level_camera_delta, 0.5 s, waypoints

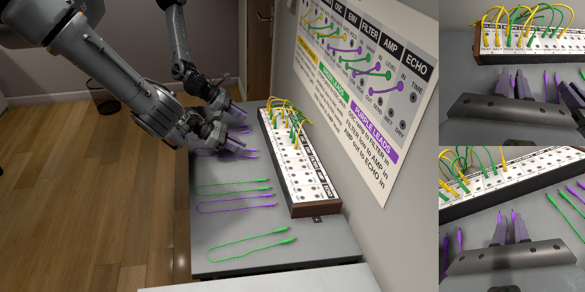R 40 686 830, 85 51 -12, -14 -1 -99, 16. L 54 652 983, 80 59 -11, -14 0 -99, 16. Base. Camera 729, -3 63 78, 100 5 0

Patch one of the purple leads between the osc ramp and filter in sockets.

R513514498500499500500 L500500500500500500500 B500500500
